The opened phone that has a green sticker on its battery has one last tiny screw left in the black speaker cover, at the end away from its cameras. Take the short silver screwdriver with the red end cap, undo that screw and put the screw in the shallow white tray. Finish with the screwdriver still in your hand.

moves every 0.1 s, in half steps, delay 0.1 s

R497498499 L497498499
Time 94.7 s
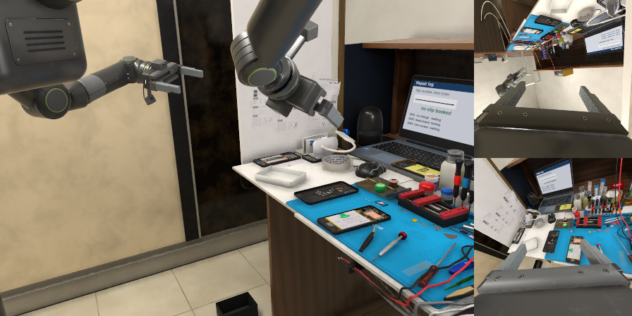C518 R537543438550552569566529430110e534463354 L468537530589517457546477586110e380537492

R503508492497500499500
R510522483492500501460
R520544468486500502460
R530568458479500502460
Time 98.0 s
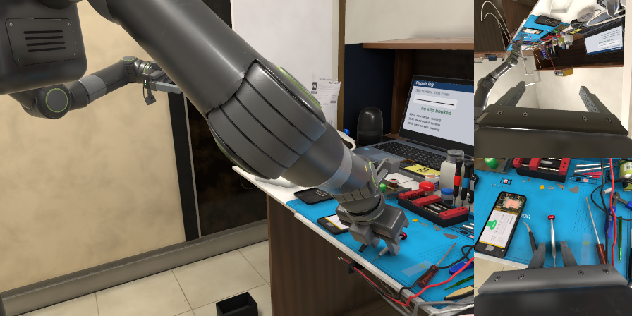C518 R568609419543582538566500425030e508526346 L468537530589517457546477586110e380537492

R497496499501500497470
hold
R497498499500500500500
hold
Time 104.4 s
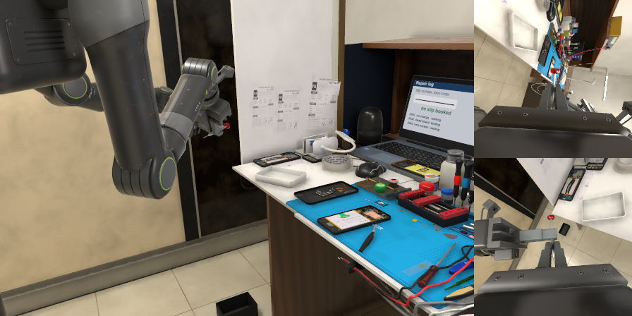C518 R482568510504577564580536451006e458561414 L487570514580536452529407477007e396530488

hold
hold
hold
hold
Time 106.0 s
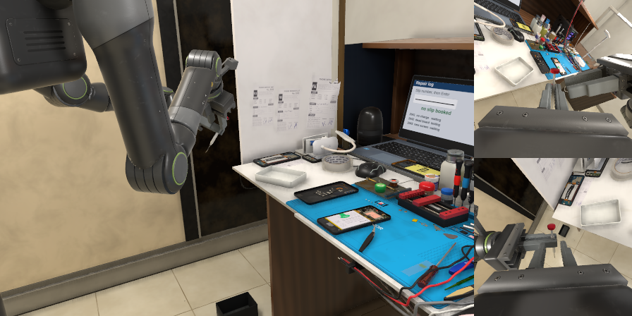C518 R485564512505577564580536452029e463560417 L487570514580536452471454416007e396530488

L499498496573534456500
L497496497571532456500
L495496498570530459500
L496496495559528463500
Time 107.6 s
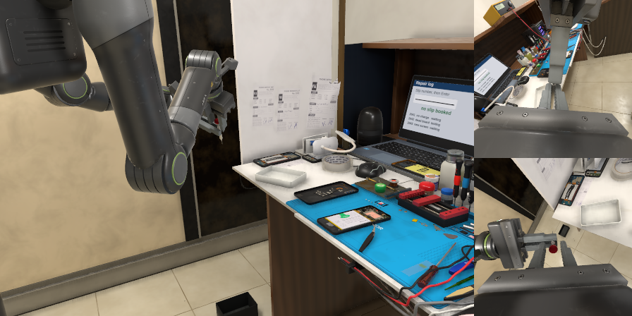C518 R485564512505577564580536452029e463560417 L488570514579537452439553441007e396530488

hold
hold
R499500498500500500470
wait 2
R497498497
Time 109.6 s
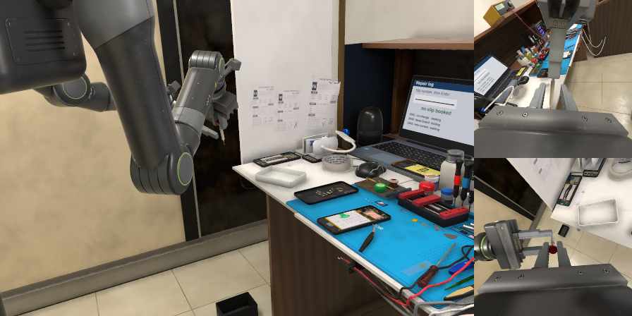C518 R487565510504576564578538450015e465560415 L487570514579537451439553441030e396530488

R542504466501560551500
R546504460499574561500
R546504453495582562500
R542504449491584564500
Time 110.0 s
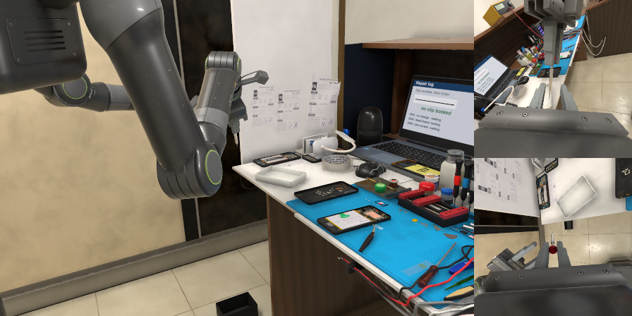C518 R496566504504578563535558426015e479559407 L487570514579537451439553441030e396530488

R541504447491586562500
R541504447489588558500
R541504447488588556500
R541504447488590555500
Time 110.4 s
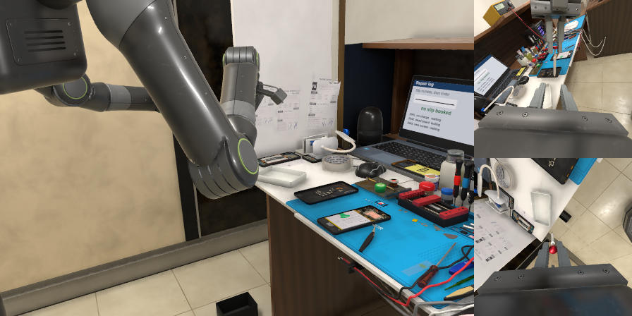C518 R507567491504585553448547428015e494555398 L487570514579537451439553441030e396530488

R541504447489592552500
R541502447489594548500
R541502447488596544500
R541502447487596542500
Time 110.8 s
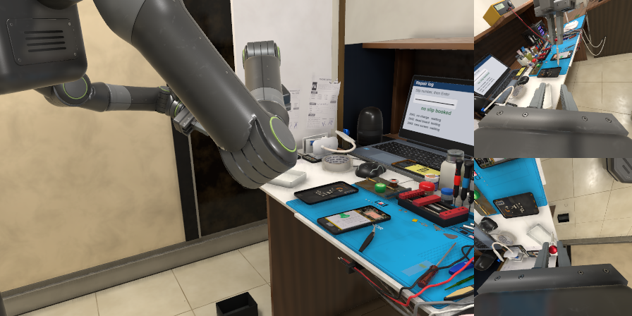C518 R517569479503591542402512481015e508547389 L487570514579537451439553441030e396530488

R541502447488598539500
R541504447487600538500
R540504445487600533500
R540502445486600529500
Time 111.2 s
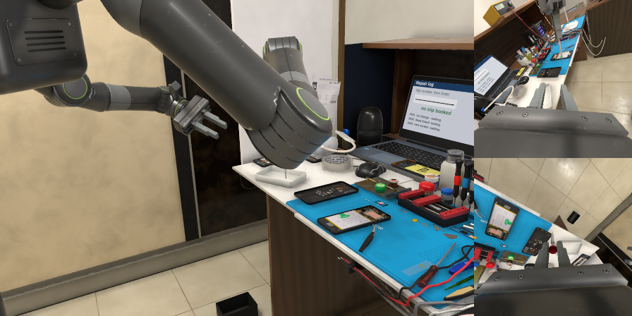C518 R527570468502595530417485553015e518536381 L487570514579537451439553441030e396530488

R540502445487602527500
R541500447487602522500
R541502447487602520500
R541502447486604519500
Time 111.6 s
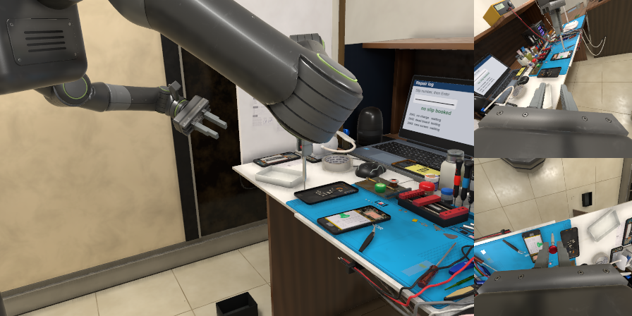C518 R536571456502598518481482597015e525526374 L487570514579537451439553441030e396530488

R540502445486604514500
R541502447485604510500
R538504450486604508500
R533510454487604505500
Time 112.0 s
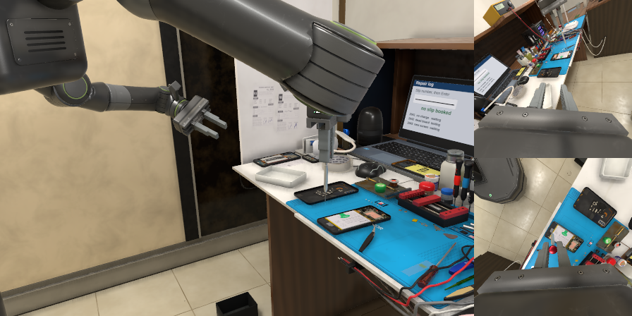C518 R546572444500600506558495581015e530517369 L487570514579537451439553441030e396530488

R521520468492604501500
R508526484496602500500
R501528493497588499500
R499524498500566500500
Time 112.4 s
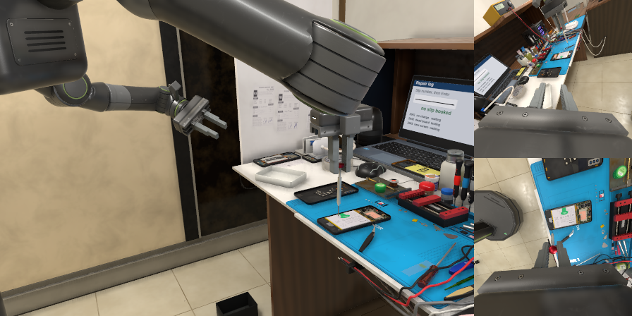C518 R550577439500600500598500518015e529516368 L487570514579537451439553441030e396530488

R497522499502536499500
R497516499
R497508497500502500500
R497500499
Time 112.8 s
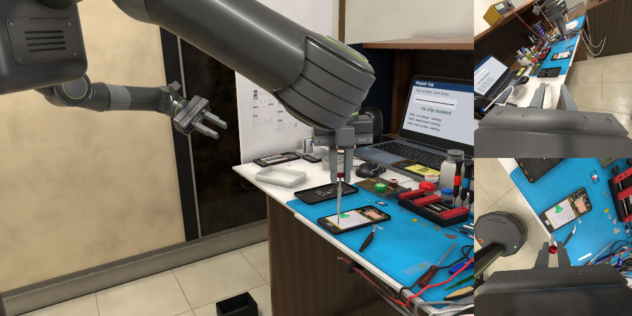C518 R550582439500600500600500495015e527521369 L487570514579537451439553441030e396530488

hold
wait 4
R496496500
hold
R497496499
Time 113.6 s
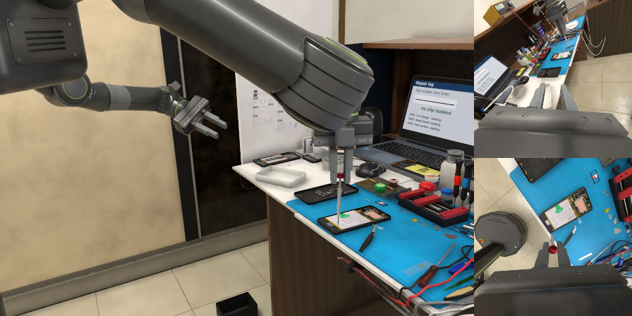C518 R550582439499600500600501494015e527521369 L487570514579537451439553441030e396530488

hold
hold
R499502498
R502506499
R502508499
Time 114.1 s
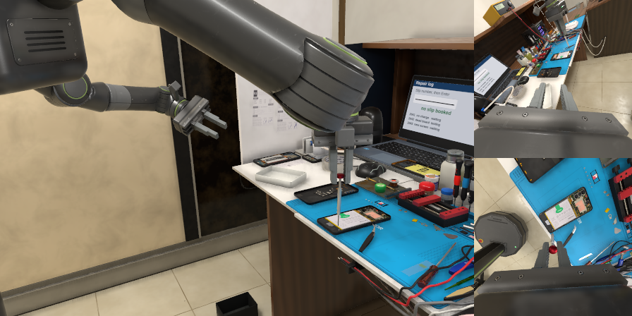C518 R551582439499600500600501494015e527521369 L487570514579537451439553441030e396530488

R500508500
R497508499
R497506499
hold
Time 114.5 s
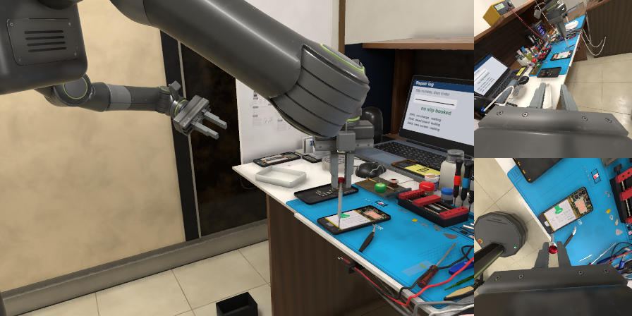C518 R551585439499600500600501494015e526523370 L487570514579537451439553441030e396530488

hold
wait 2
R497500499499472498500
R497500499499442498500
R496502500500418500500
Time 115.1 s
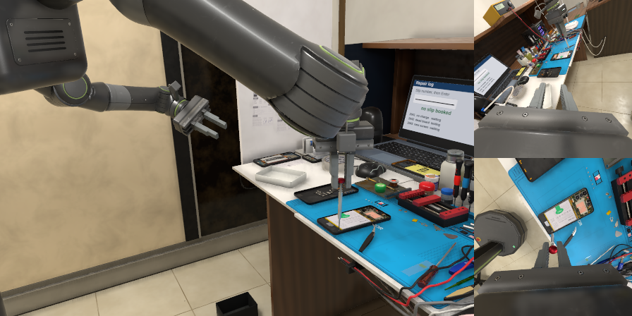C518 R551585439500600500600500503015e525524370 L487570514579537451439553441030e396530488

R496502500500402500500
R496502500500394500500
R496502500500392500500
R495502498500392500500
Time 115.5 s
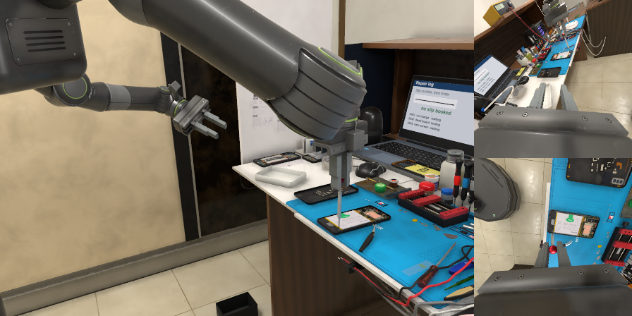C518 R551585439500600500575500567015e525524370 L487570514579537451439553441030e396530488

R495502498498392501500
R495502498498392501500
R496502495498392501500
R496502495501392502500
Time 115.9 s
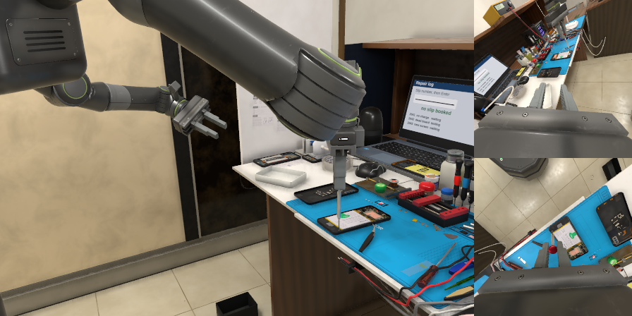C518 R550585440500600500512500599015e525524370 L487570514579537451439553441030e396530488

R496502495500392500500
R496502495498392501500
R496502495498392501500
R496502495500392500500
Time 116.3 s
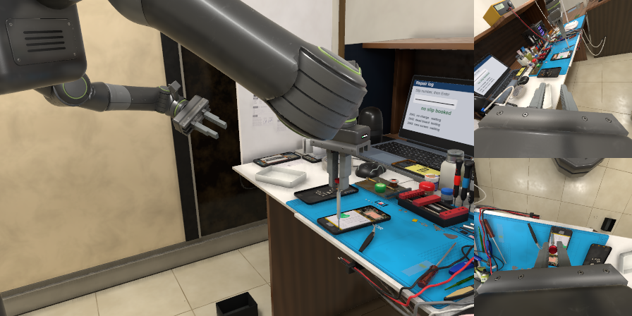C518 R550585439500600500428500570015e525524369 L487570514579537451439553441030e396530488

R498502494500392500500
R499502496498392501500
R499502496498392501500
R499502496500392500500
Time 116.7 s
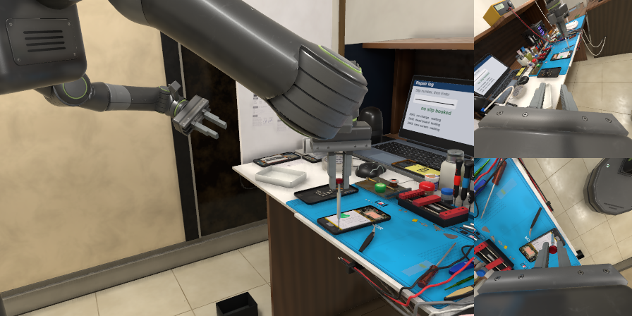C518 R550585438500600500400500496015e525523369 L487570514579537451439553441030e396530488

R499502496500392500500
R499502496498392501500
R499502496498392501500
R499502496500392500500
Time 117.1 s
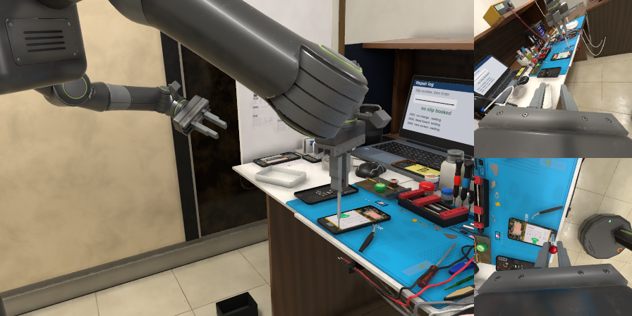C518 R550585438500600500435500424015e525523369 L487570514579537451439553441030e396530488

R499502496500392500500
R499502498498392501500
R499502498498392501500
R499502498498392501500
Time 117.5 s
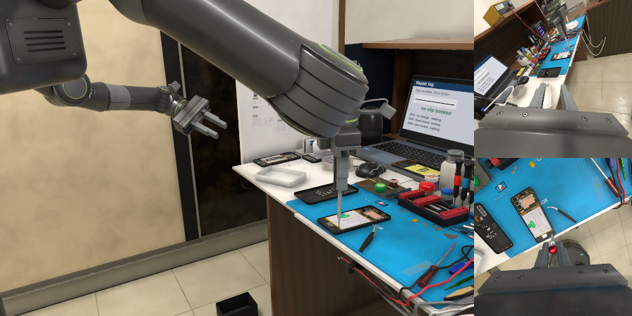C518 R551585438500600500511500401015e525523369 L487570514579537451439553441030e396530488

R499502498500394500500
R499502498500410500500
R499502498500430500500
R499502498498460501500
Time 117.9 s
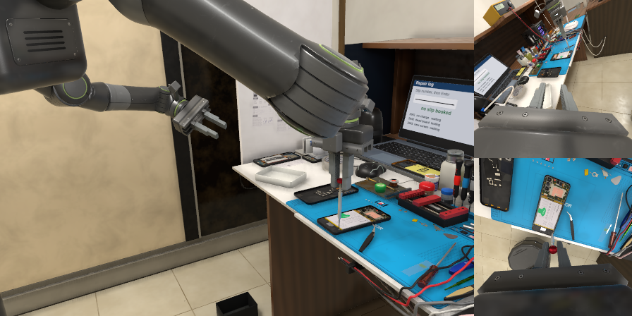C518 R551585439500600500572500431015e525523369 L487570514579537451439553441030e396530488

hold
R497496497
R497492497500504500500
R497490497500528500500
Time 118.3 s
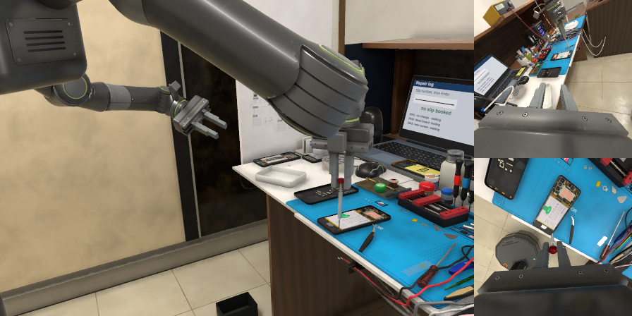C518 R551585439500600500587500450015e526523369 L487570514579537451439553441030e396530488

R497490497500556500500
R497490497499580498500
R497492497501598497500
R495496498502606499500
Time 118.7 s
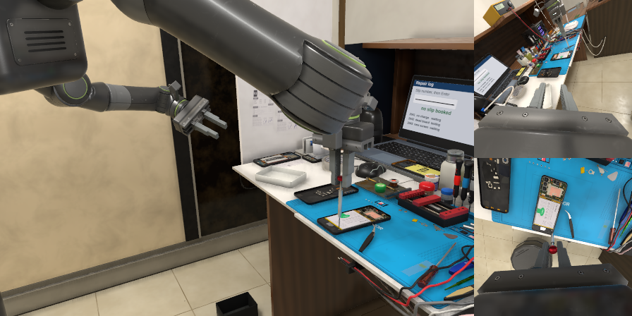C518 R551583438500600500562500421015e526522369 L487570514579537451439553441030e396530488

R495498498500608500500
R496498500500608500500
R496496500500608500500
R496496500500608500500
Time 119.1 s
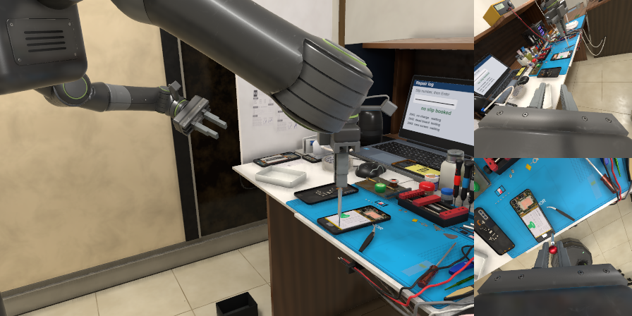C518 R550583438500600500485500401015e526521369 L487570514579537451439553441030e396530488

R496498500500608500500
R496498500499608498500
R496498500499608498500
R496498501502606499500
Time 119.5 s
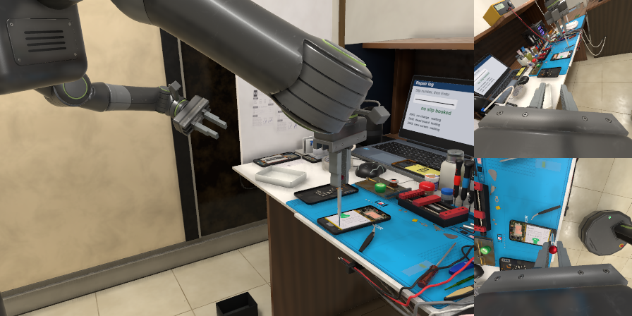C518 R550583438500600500417500444015e526522369 L487570514579537451439553441030e396530488

R496498501502606499500
R497498499500608500500
R498498501500608500500
R498498501500608500500
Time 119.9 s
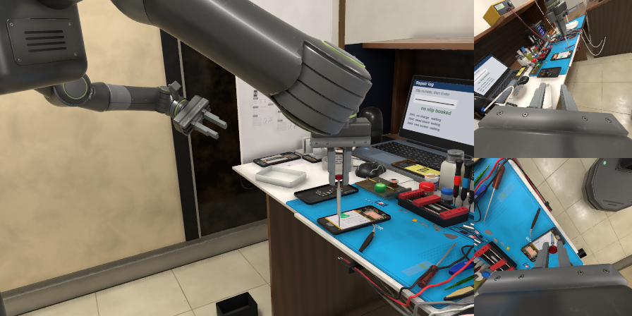C518 R550583439500600500402500522015e526522369 L487570514579537451439553441030e396530488

R498496501500608500500
R498496501500608500500
R500498500501608497500
R500498500501608497500
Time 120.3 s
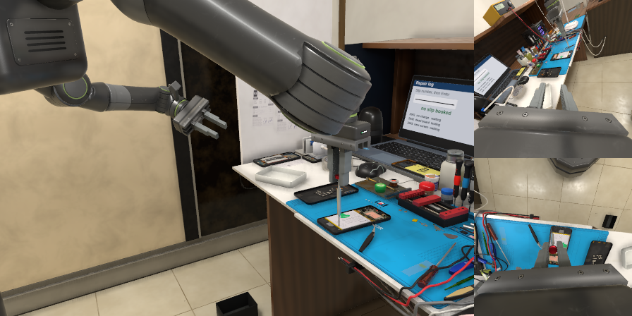C518 R550583439499600500450500586015e526522370 L487570514579537451439553441030e396530488

R499498498500608500500
R499498498500606500500
R499498498500606500500
R499496498502608499500
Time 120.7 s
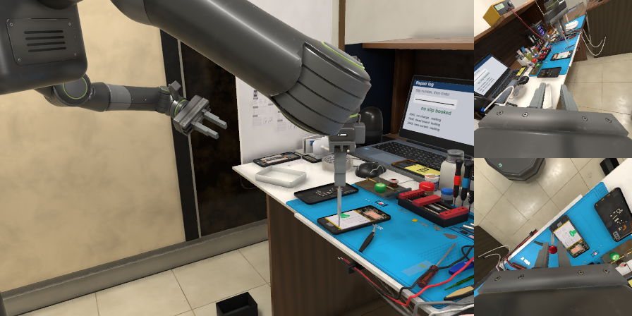C518 R550583439500600500529500596015e526522370 L487570514579537451439553441030e396530488

R501496497501608497500
R499498496499608498500
R499500496500604500500
R499502496502590499500
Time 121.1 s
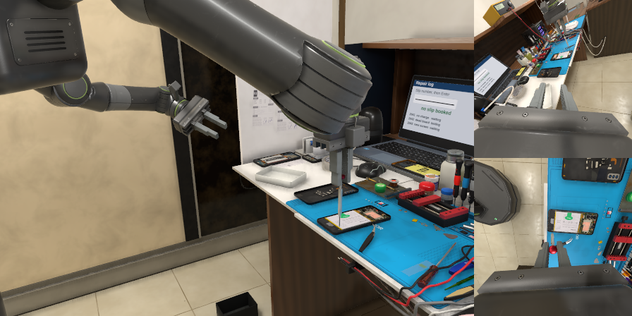C518 R551583439500600500590500544015e526522370 L487570514579537451439553441030e396530488

R499502496500568500500
R497500499500538500500
hold
hold
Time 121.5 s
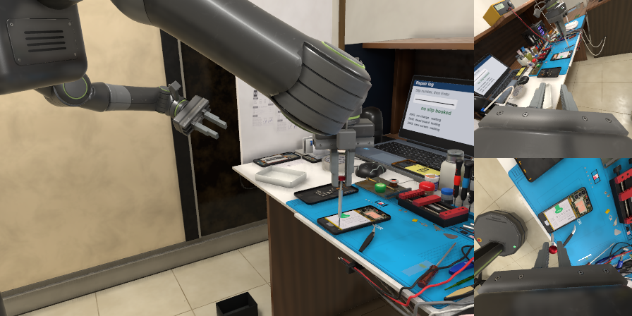C518 R551583439500600500600500494015e526522369 L487570514579537451439553441030e396530488

hold
R497500499
R497502499
R499504498
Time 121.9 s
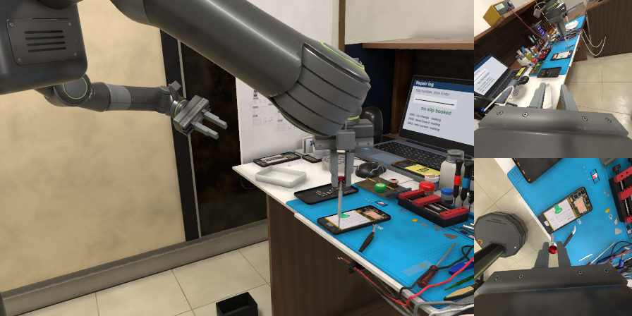C518 R551584439500600500600500494015e526523370 L487570514579537451439553441030e396530488

R499504498
hold
hold
hold
hold
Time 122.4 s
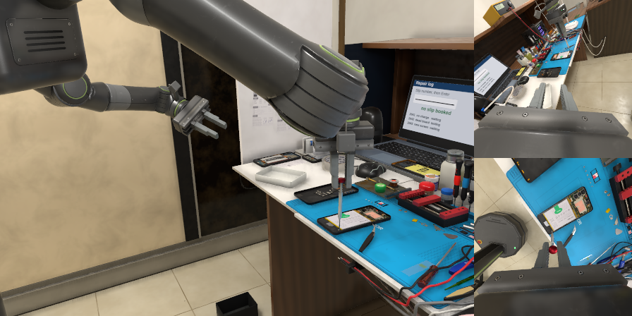C518 R551585439500600500600500494015e526523370 L487570514579537451439553441030e396530488

hold
hold
hold
R497500497500496500500
R496500500500474500500
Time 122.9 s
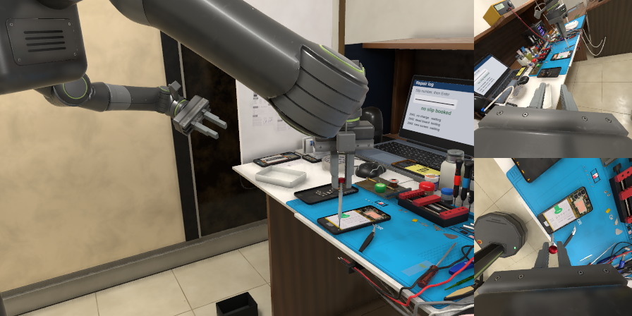C518 R551585439500600500600500494015e526523370 L487570514579537451439553441030e396530488

R496500500500446500500
R494500502500420500500
R494500502500400500500
R494500500500394500500
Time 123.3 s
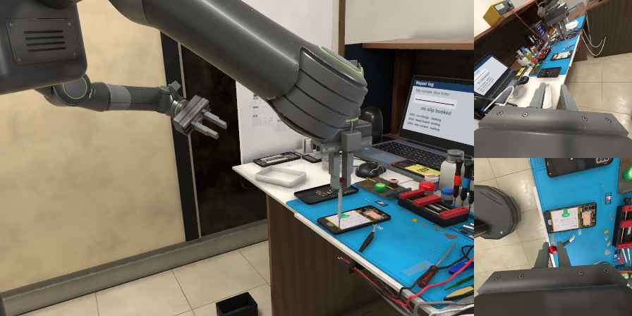C518 R551585439500600500591500540015e525524370 L487570514579537451439553441030e396530488

R494500500500394500500
R495500498498392501500
R495500498498392501500
R495500498500394500500
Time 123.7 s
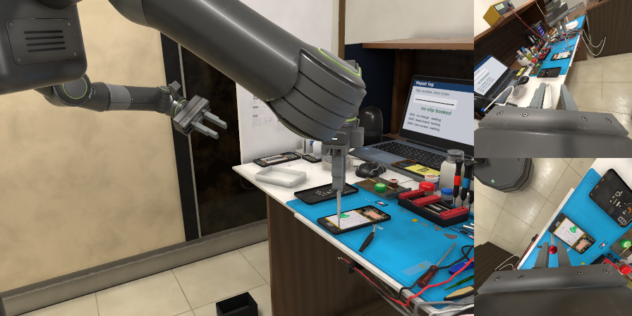C518 R550585439500600500533500595015e525524370 L487570514579537451439553441030e396530488

R495500498501392502500
R495500498501392502500
R496500495500392500500
R496500495500392500500
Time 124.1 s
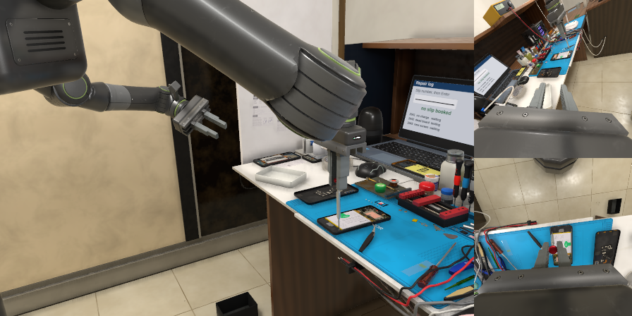C518 R549585439500600500453500588015e525524370 L487570514579537451439553441030e396530488

R496500495500394500500
R499500496500394500500
R499500496500392500500
R499500496500392500500
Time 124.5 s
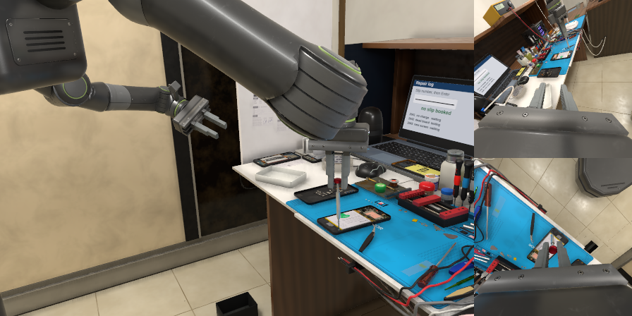C518 R549585438500600500404500526015e525523369 L487570514579537451439553441030e396530488

R499500496500392500500
R499500496500392500500
R500500496500392500500
R500500496500392500500
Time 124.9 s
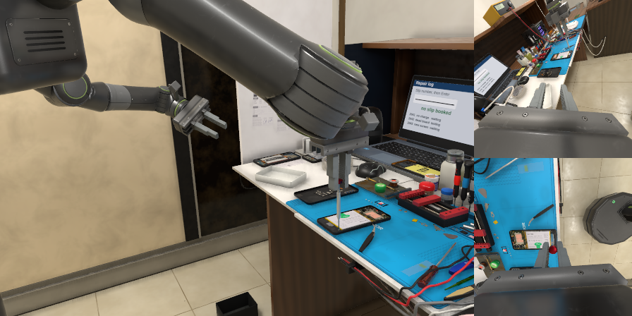C518 R550585438500600500415500447015e525523369 L487570514579537451439553441030e396530488

R501500497500392500500
R499500498500392500500
R499500498500392500500
R500500500500392500500
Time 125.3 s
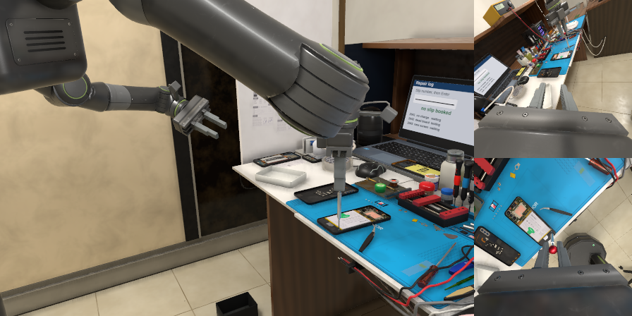C518 R550585438500600500471500404015e525523368 L487570514579537451439553441030e396530488

R502500499500392500500
R500500500500394500500
R500500500500396500500
R500500500500410500500
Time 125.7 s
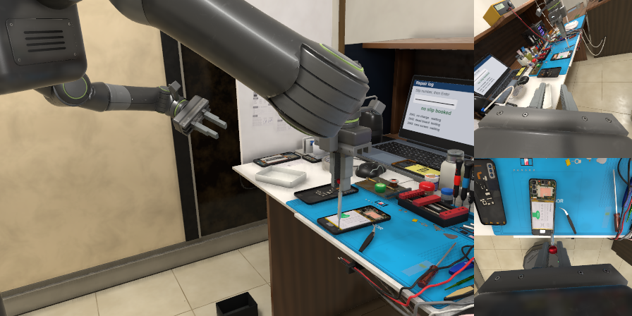C518 R551585438500600500558500419015e525523369 L487570514579537451439553441030e396530488

R498500501500432500500
R498500501500462500500
R497498499500486500500
R497494499
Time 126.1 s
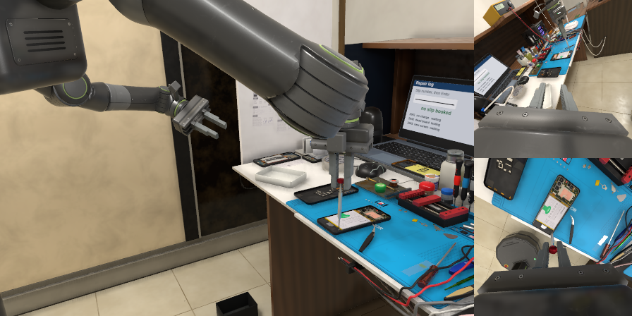C518 R551585438500600500587500450015e525523369 L487570514579537451439553441030e396530488

R497490499500506500500
R497488499500528500500
R497490497500554500500
R496492495500580500500
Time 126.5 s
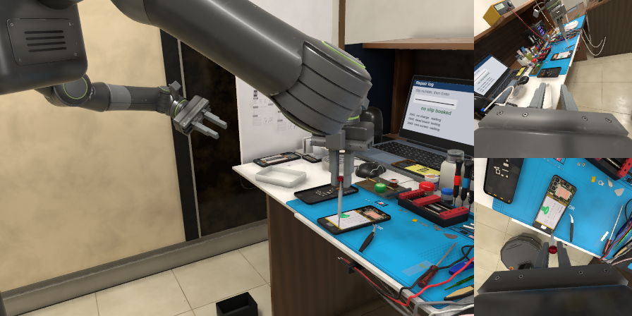C518 R551583438500600500578500438015e526522369 L487570514579537451439553441030e396530488

R496492495500600500500
R495494498499606498500
R495496498499608498500
R495498498502608499500
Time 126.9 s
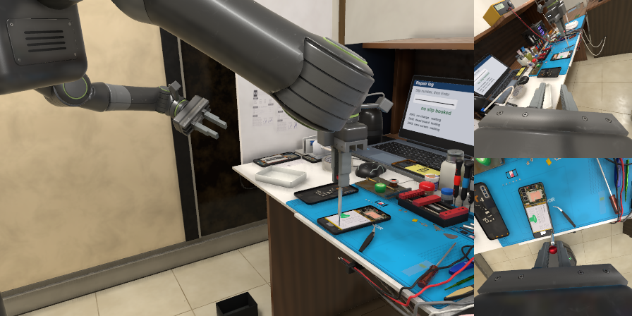C518 R550582438500600500515500401015e527521368 L487570514579537451439553441030e396530488

R495498498502608499500
R495498498500606500500
R494498500500606500500
R494498500500608500500
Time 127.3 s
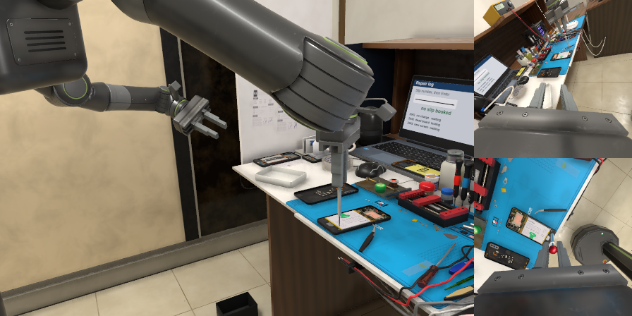C518 R550583438500600500438500421015e526521368 L487570514579537451439553441030e396530488

R496498500500608500500
R496498501500608500500
R496496501500608500500
R496496501500608500500
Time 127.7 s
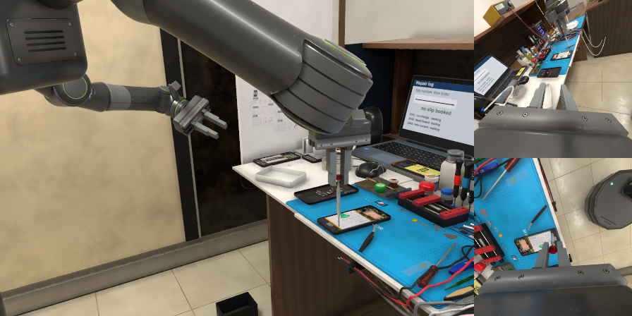C518 R549583438500600500400500492015e526522368 L487570514579537451439553441030e396530488

R496498501500608500500
R499498503499608498500
R499498503499606498500
R498498501502606499500
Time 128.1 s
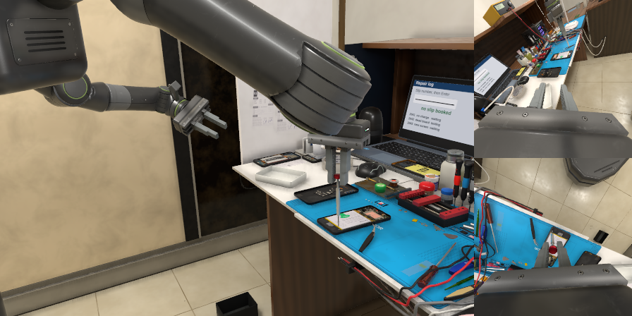C518 R549582439500600500426500567015e526522369 L487570514579537451439553441030e396530488

R500498500502608499500
R502496499500608500500
R500498500500608500500
R500498500499608498500
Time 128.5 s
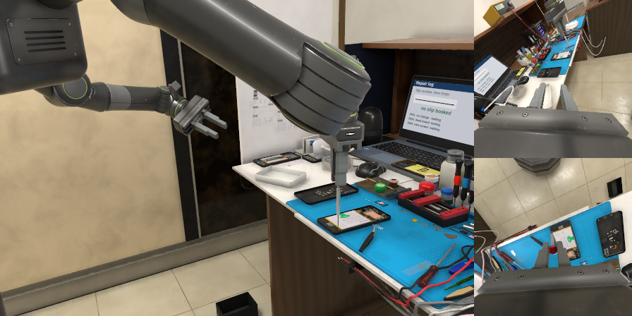C518 R550582439500600500499500600015e526522370 L487570514579537451439553441030e396530488

R500498500501606497500
R501496497502606499500
R500496496500608500500
R500498496500608500500
